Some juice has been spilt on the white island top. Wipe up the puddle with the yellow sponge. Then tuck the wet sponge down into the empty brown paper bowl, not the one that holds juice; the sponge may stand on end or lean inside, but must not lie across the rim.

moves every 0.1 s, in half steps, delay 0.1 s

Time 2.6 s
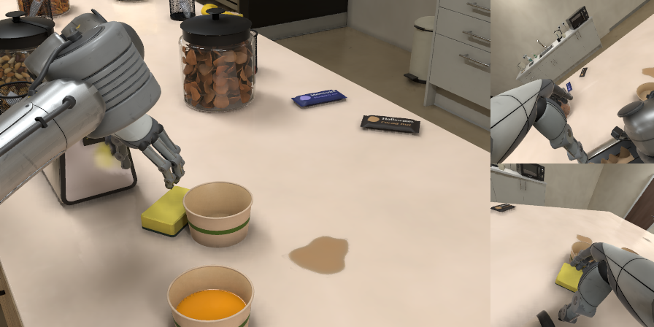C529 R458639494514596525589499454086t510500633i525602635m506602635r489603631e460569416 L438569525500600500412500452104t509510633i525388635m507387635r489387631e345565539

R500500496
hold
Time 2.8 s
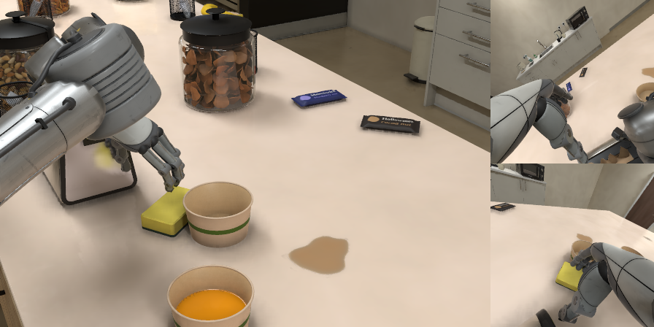C529 R458640493514596526589500454086t510500633i525602635m506602635r489603631e460569416 L438569525500600500412500452104t509510633i525388635m507387635r489387631e345565539

hold
hold
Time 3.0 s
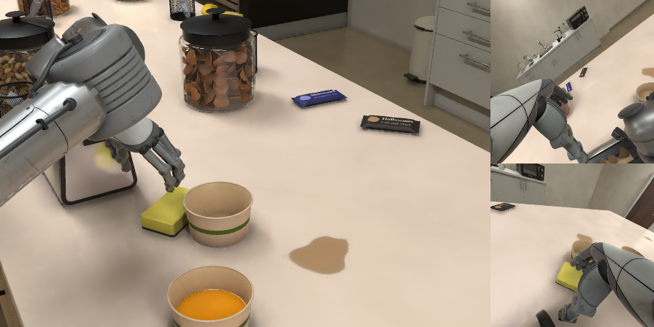C529 R458640493514596526589500454086t510500633i525602635m506602635r489603631e460569416 L438569525500600500412500452104t509510633i525388635m507387635r489387631e345565539

hold
hold
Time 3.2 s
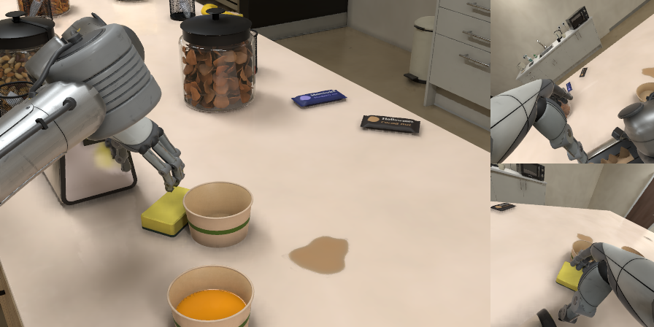C529 R458640494513596526589500455086t510500633i525602635m506602635r489603631e460569416 L438569525500600500412500452104t509510633i525388635m507387635r489387631e344565539

hold
R499496494 L499496492
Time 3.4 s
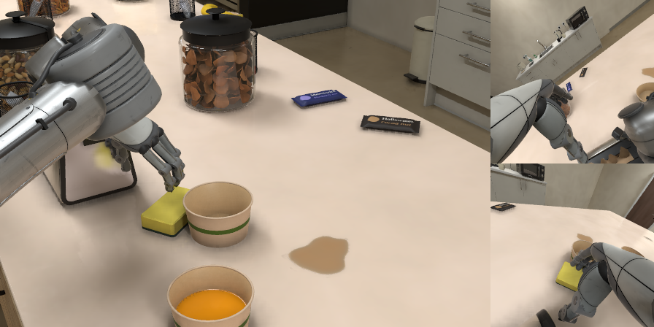C529 R458640493513596526589500455086t510500633i525602635m506602635r489603631e460569416 L438569525500600500412500452104t509510633i525388635m507387635r489387631e345565539

hold
R499496494 L499496494
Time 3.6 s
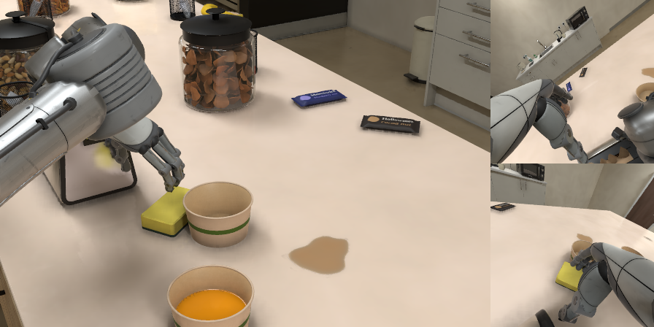C529 R458639493513596526589500455086t510500633i525602635m506602635r489603631e460569416 L438569525500600500412500452104t509510633i525388635m507387635r489387631e345565539

hold
hold
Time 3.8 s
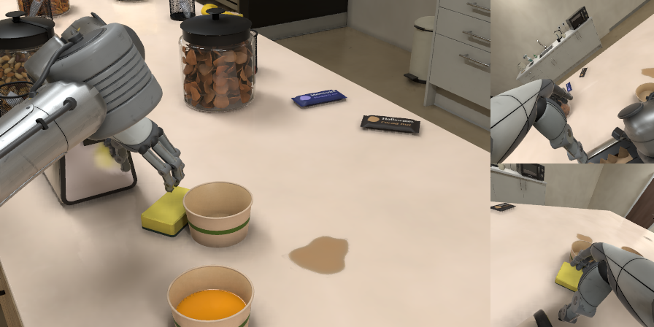C529 R458639493513596526589500455086t510500633i525602635m506602635r489603631e460569416 L438569524500600500412500452104t509510633i525388635m507387635r489387631e345565539

R498518498
R498538498
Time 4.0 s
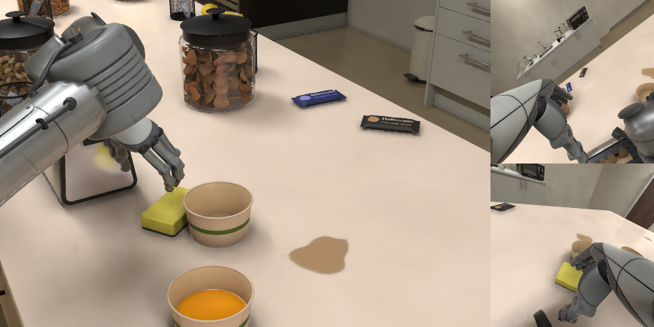C529 R458640493513596526589500455086t510500633i525602635m506602635r489603631e460569416 L438569525500600500412500452104t509510633i525388635m507387635r489387631e345565539

R496542498
R495532495
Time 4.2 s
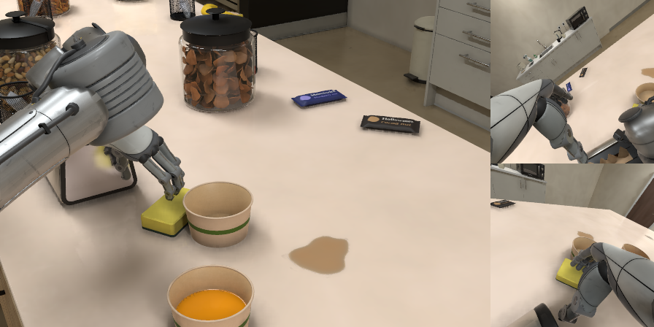C529 R458645493513596526589500455086t510500633i525602635m506602635r489603631e460571417 L438569525500600500412500452104t509510633i525388635m507387635r489387631e345565539

R485518488
R474504481
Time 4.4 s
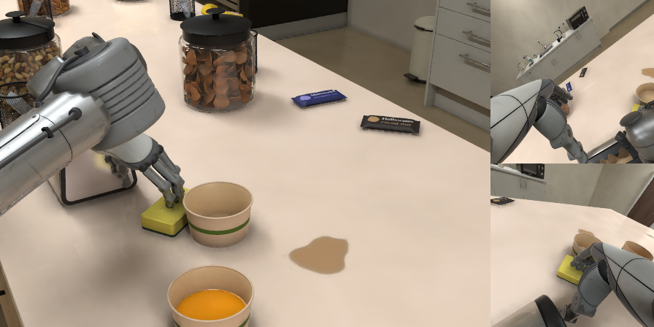C529 R458648493514596526589500454086t510500633i525602635m507603635r489603631e460573417 L438569525500600500412500452104t509510633i525388635m507387635r489387631e345565539

R467500476r499499500
R465500476
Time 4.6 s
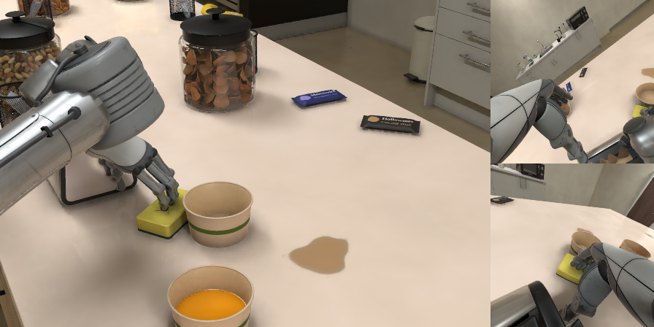C529 R455648491514596526589499455087t510500633i525602635m507603635r489604631e460573417 L438569524500600500412500452104t509510633i525388635m507387635r489387631e345565539

R465500476m499499500
R468498478r499498500
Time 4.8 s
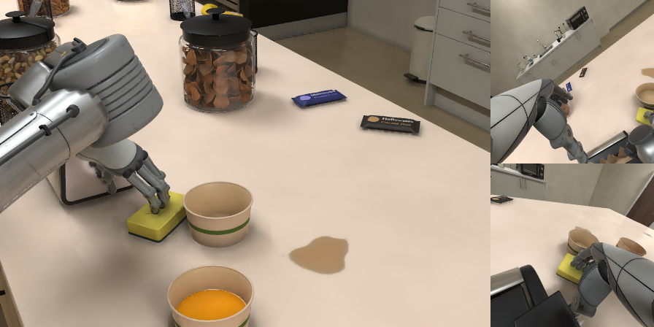C529 R451648488514596526589499455087t510500633i525602635m507603635r489604631e460572417 L438569524500600500412500452104t509510633i525388635m507387635r489387631e345565539

R478486483
R492476487r499498501
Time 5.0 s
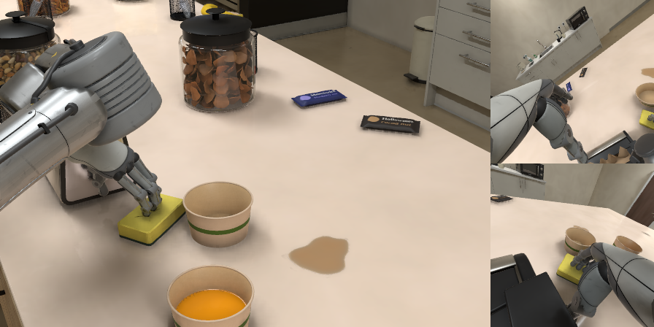C529 R448648487514596526589499455086t510500633i525602635m506603635r489603631e460572417 L438569525500600500412500452104t509510633i525388635m507387635r489387631e345565539

R516478468r500500501
R537488446r500501500
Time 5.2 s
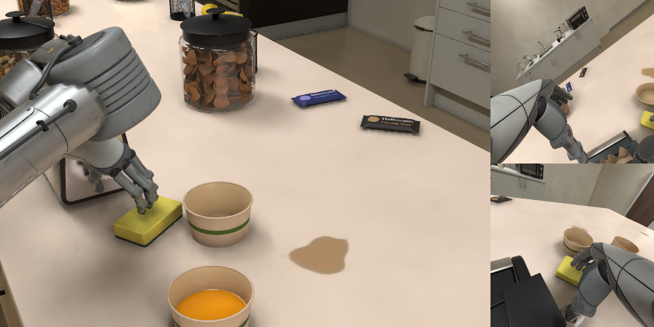C529 R448646486514596526589499455086t510500633i525602635m506602635r488602631e460570417 L438569525500600500412500452104t509510633i525388635m507387635r489387631e345565539

R544502437
R537516444
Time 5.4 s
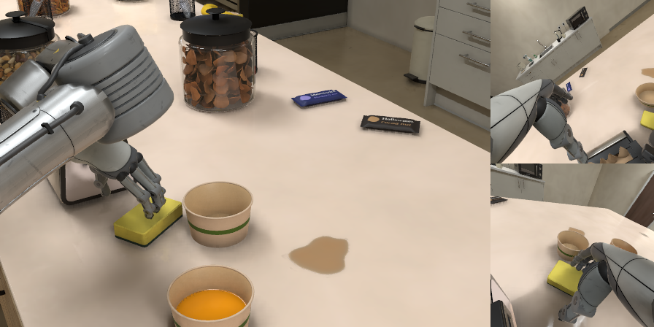C529 R451644481514596526589500455086t510500633i525602635m506602635r488602632e464568412 L438569525500600500412500452104t509510633i525388635m507387635r489387631e345565539

R520528466
R506532487
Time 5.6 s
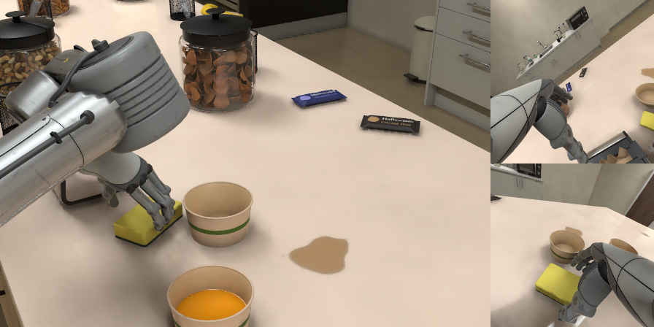C529 R456647473513596526589500455086t510500633i525602635m506602635r488603631e469568407 L438569524500600500412500452104t509510633i525388635m507387635r489387631e345565539

R499520496
R498506498
